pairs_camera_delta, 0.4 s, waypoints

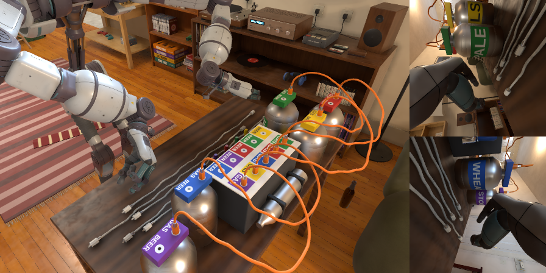R -245 150 875, -51 85 -13, 72 35 -60, 24, tips 21 27 153, 22 89 155, 9 54 93. L 221 -192 1295, 57 8 81, -76 -33 57, 24, tips 21 -27 153, 22 -89 155, 9 -54 92. Base. Camera 781, -1 -78 -63

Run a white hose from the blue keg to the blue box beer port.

R: position x=-13 y=+32 z=+23 rotation rx=-0.4 ry=-2.7 rz=+1.0 grip=+1 thumb thumb_x=+0 thumb_y=+0 thumb_z=+0 index index_x=-1 index_y=+0 index_z=+0 middle middle_x=+0 middle_y=+1 middle_z=-1 | L: position x=+1 y=+21 z=+36 rotation rx=+2.5 ry=+1.1 rz=+0.2 grip=-1 thumb thumb_x=+0 thumb_y=+0 thumb_z=+1 index index_x=+0 index_y=+0 index_z=+0 middle middle_x=+0 middle_y=+0 middle_z=-1 | base forward=+0 left=+0 turn_left=+0.0
